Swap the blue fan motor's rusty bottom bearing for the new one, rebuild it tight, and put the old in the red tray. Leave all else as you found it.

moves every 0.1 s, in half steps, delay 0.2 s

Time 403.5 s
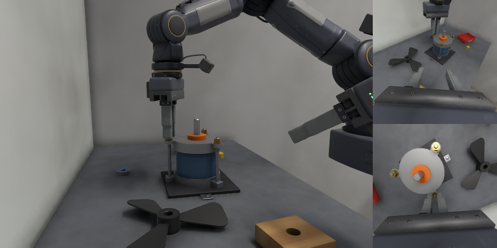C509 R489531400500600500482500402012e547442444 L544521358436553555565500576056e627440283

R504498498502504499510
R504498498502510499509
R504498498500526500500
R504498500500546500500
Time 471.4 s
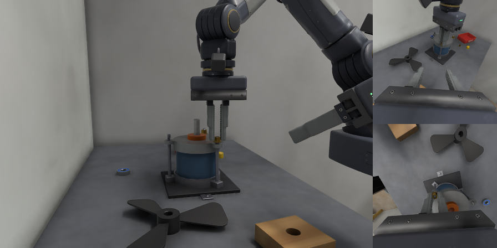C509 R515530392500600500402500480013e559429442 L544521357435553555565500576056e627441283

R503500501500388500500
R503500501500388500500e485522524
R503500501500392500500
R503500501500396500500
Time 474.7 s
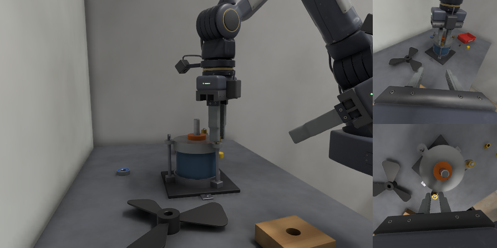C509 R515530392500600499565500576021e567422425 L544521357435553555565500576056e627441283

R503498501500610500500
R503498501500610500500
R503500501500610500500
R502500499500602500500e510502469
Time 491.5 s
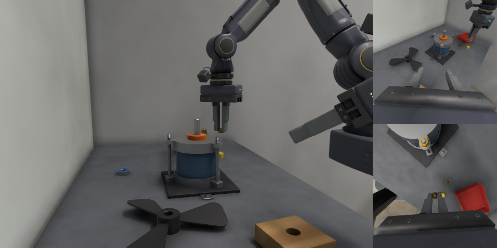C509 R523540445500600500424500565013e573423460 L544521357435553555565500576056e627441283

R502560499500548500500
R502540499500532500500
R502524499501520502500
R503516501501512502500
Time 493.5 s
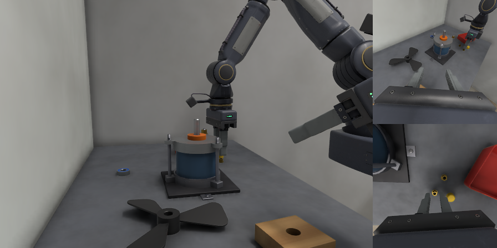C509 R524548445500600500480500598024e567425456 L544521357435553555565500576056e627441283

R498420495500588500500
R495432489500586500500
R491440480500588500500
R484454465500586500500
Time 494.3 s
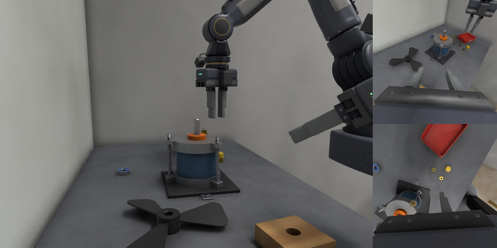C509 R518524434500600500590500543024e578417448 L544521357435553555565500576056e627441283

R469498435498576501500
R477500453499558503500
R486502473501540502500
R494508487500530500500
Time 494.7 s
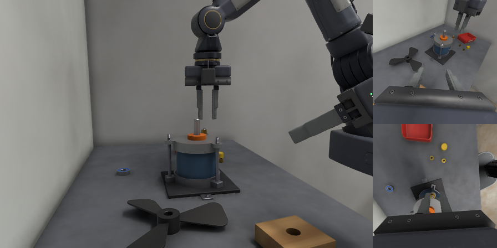C509 R511524421500600500599500490024e572419438 L544521357435553555565500576056e627441283

R498514495500522500500
R502510499500512500500
R502502499
hold
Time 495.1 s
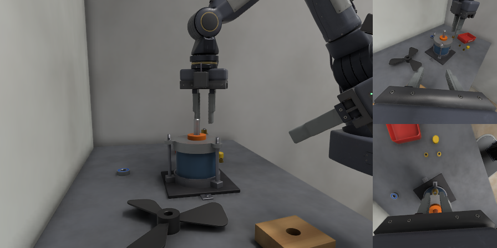C509 R510526419500600500596500473024e570420435 L544521357435553555565500576056e627441283

hold
R503508501498504501500
R503516501498510501500e490506502
R503518501500508500500
R502514499
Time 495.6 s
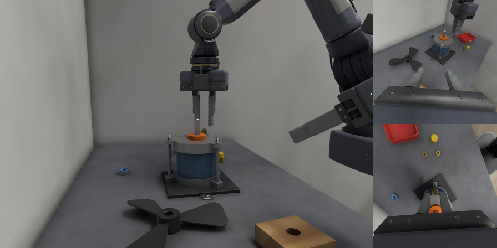C509 R510528419500600500595500469024e570420435 L544521357435553555565500576056e627441283

R502514499
R503512501
R503506501
hold
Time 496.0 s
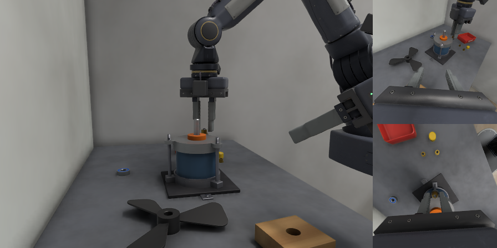C509 R510531419500600500595500468024e568421435 L544521357435553555565500576056e627441283

hold
R503498501500498500476
R503498501500492500500
R501498502500474500500
R500498500500454500500
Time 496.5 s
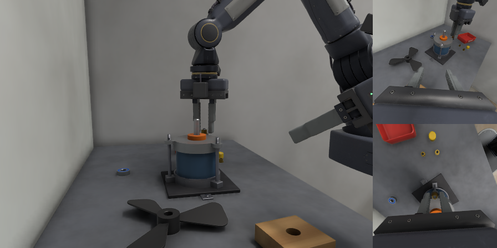C509 R510531419500600500595500470024e568421435 L544521357435553555565500576056e627441283

R502498499500428500500
R502498499500406500500
R502498499498396501500
R502498499498392501500
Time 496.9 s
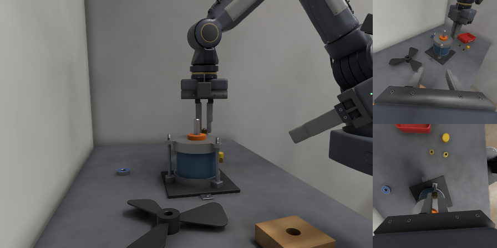C509 R510531419500600500599500512012e567422438 L544521357435553555565500576056e627441283

R502498499500394500500
R504498500500392500500
R504498500498396501500
R504498500500396500500
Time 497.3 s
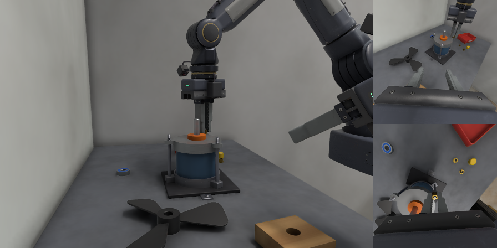C509 R510531419500600500559500581012e566423444 L544521357435553555565500576056e627441283

R504498500500394500500
R504498500500392500500
R504498500500392500500e492512526
R504498500500394500500
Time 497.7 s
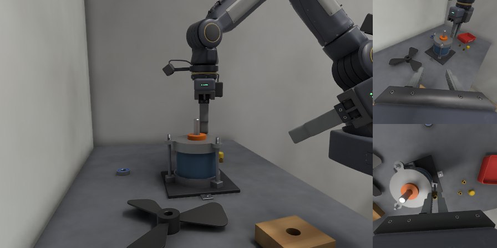C509 R510531419500600500482500598012e565425448 L544521357435553555565500576056e627441283

R503498503500394500500
R503498503500394500500
R503498503502392499500
R503498503500392500500
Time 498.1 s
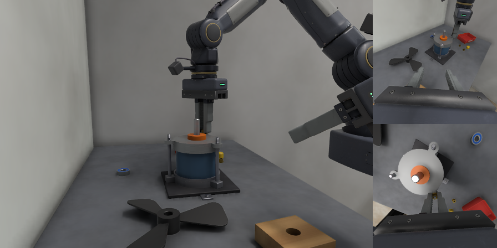C509 R510531419500600500417500556012e564427453 L544521357435553555565500576056e627441283

R503498503500392500500
R503498503500394500500
R503498503501394502500
R501498502501392502500
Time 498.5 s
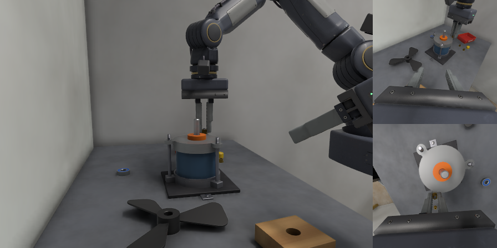C509 R510531419500600500403500477012e563429457 L544521357435553555565500576056e627441283

R501498502500392500500
R501498502500394500500e491518524
R501498502500394500500
R501498502500402500500
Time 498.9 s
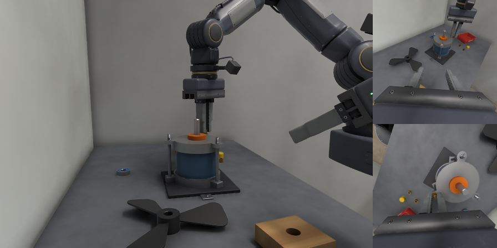C509 R510531419500600500450500414012e562432462 L544521357435553555565500576056e627441283

R501498502501438502500
R501498502501478502500
hold
hold
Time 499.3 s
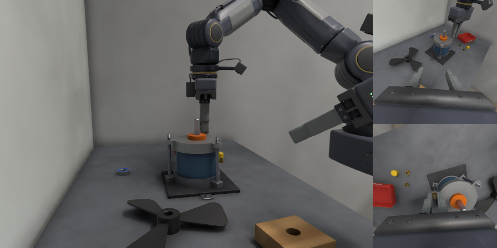C509 R510531419500600500505500400012e561434464 L544521357435553555565500576056e627441283

R501498502500504500510
R501498502500510500509
R501498502501528502500
R501498502501548502500
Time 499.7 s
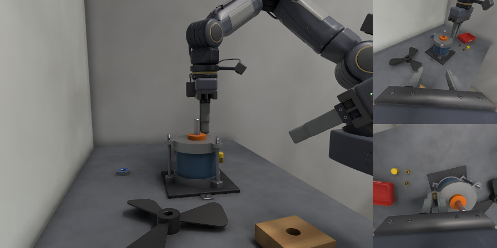C509 R510531419500600500504500400012e561434464 L544521357435553555565500576056e627441283

R501498502500576500500
R502500499500598500500
R504500498500608500500
R504498498500610500500
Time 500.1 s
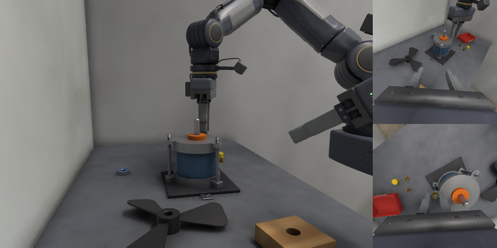C509 R510531419500600500460500408021e562431461 L544521357435553555565500576056e627441283

R502498499500610500500
R502498499500610500500
R503498501500608500500e502494486
R503498501500608500500
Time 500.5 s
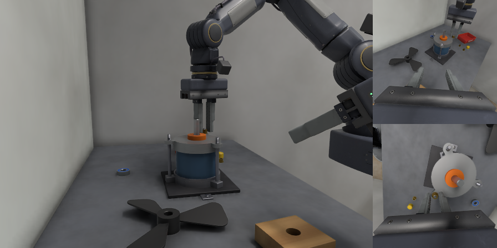C509 R510531419500600500405500469021e563428456 L544521357435553555565500576056e627441283

R503498501500612500500
R502498499500610500500
R502498499500608500500
R500498500500610500500
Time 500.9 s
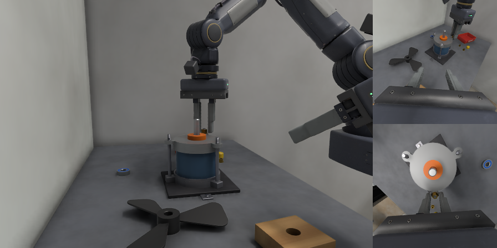C509 R510531419500600500413500549021e564426452 L544521357435553555565500576056e627441283

R503498501500612500500
R503498501500610500500
R502498499500608500500
R502498499500608500500
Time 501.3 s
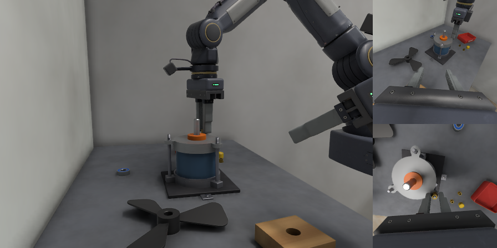C509 R510531419500600500478500598021e565424448 L544521357435553555565500576056e627441283

R503500501500610500500
R503500501500612500500
R502498499500610500500e503496481
R502498499500610500500
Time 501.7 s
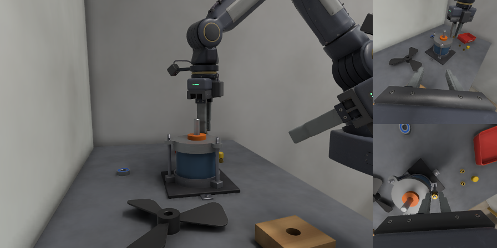C509 R510531419500600500557500582021e566423442 L544521357435553555565500576056e627441283

R500498500500612500500
R502498499500610500500
R503498501501610502500
R503498501501604502500
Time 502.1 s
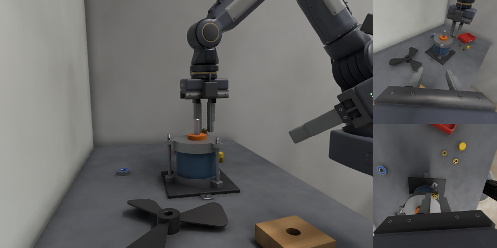C509 R510531419500600500599500513021e567422437 L544521357435553555565500576056e627441283

R502498499500564500500
hold
R501500502
hold
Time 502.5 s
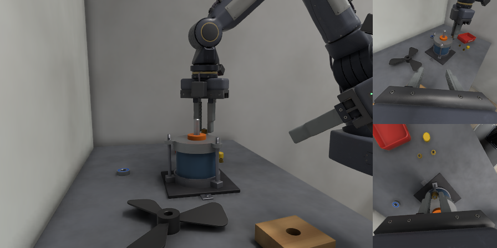C509 R510531419500600500589500454021e568421433 L544521357435553555565500576056e627441283

hold
hold
R503498501500498500479
R503498501500492500500
R503498501500474500500
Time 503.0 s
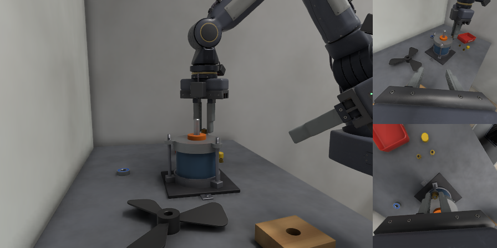C509 R510531419500600500589500455021e568421433 L544521357435553555565500576056e627441283

R502498499500454500500
R502498499500426500500
R502498499498402501500
R502498499498392501500
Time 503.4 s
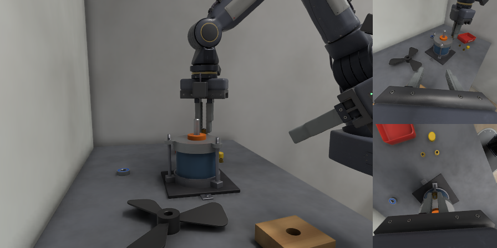C509 R510531419500600500598500479013e568422436 L544521357435553555565500576056e627441283

R502498499500390500500
R502498499500390500500
R503498501500390500500
R503498501500390500500e494510531
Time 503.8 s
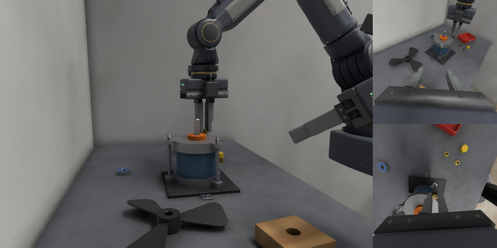C509 R510531419500600500582500557013e566423441 L544521357435553555565500576056e627441283

R504498500500390500500
R504498500500390500500
R504498500500390500500
R504498500500390500500
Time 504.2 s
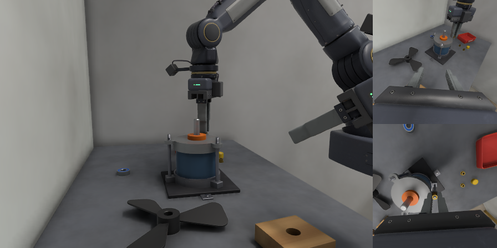C509 R510531419500600500512500599013e565425447 L544521357435553555565500576056e627441283

R503498501500388500500
R503498501500390500500
R503498501500392500500
R503498501500388500500
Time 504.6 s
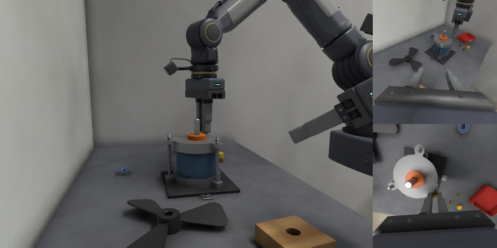C509 R510531419500600500435500576013e564426452 L544521357435553555565500576056e627441283

R503498503500388500500
R503498503500392500500
R503498503500392500500
R503498501500388500500
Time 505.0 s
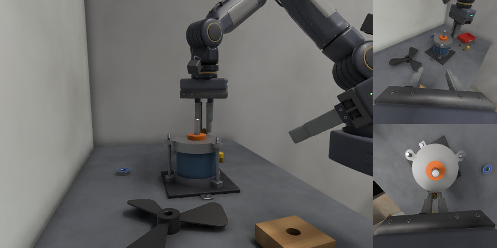C509 R510531419500600500400500503013e564428456 L544521357435553555565500576056e627441283

R503498501500390500500e489518525
R501498502500392500500
R501498502500392500500
R501498502500392500500
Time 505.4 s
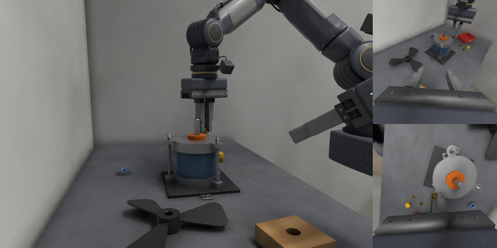C509 R510531419500600500432500427013e562431461 L544521357435553555565500576056e627441283

R501498502500398500500
R501498502500434500500
hold
hold
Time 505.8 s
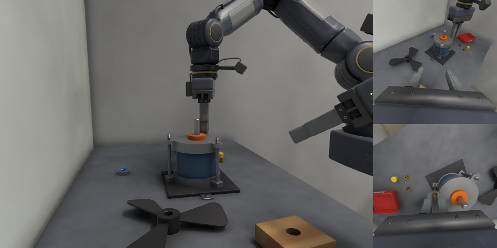C509 R510531419500600500501500400013e561434464 L544521357435553555565500576056e627441283

hold
R501498502500504500510
R501498502500510500508
R501498502500526500500
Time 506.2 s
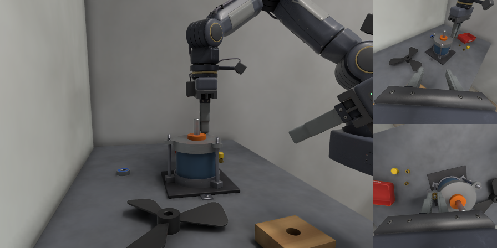C509 R510531419500600500505500400013e561434465 L544521357435553555565500576056e627441283

R502498499500548500500
R502498499500576500500
R504498498500598500500
R502498499502608499500
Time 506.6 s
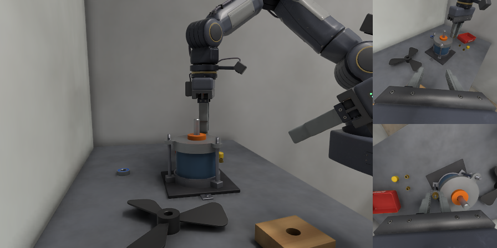C509 R510531419500600500469500405021e562432462 L544521357435553555565500576056e627441283

R502498499500610500500
R502498499500612500500
R503498501500610500500
R503500501500608500500e502494484
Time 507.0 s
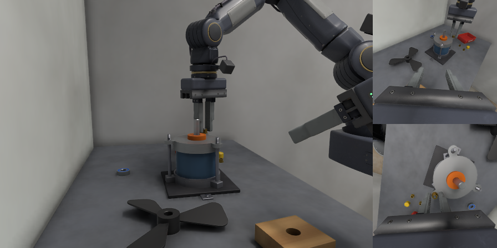C509 R510531419500600500409500459021e563429458 L544521357435553555565500576056e627441283

R502500499500610500500
R502498499500612500500
R503496501500612500500
R503498501500608500500
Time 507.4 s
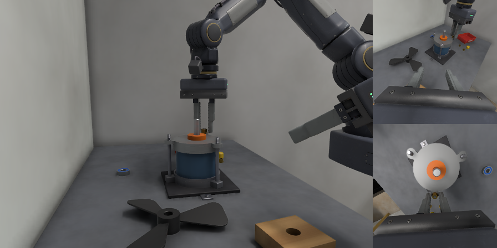C509 R510531419500600500408500540021e564427454 L544521357435553555565500576056e627441283

R502498499500610500500
R502498499500610500500
R503498501500608500500
R503500501500610500500
